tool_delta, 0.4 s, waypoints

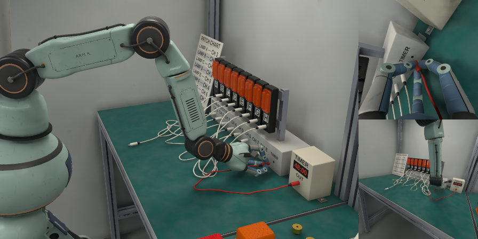R 263 649 1118, 84 45 31, -42 89 -15, 7, tips 0 -13 144, 10 3 145, -10 4 145. Base. Camera 681, -1 40 92, 100 2 0

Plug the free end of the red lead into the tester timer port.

R500498505500500500510t500519488i471486477m530485476 B500500500
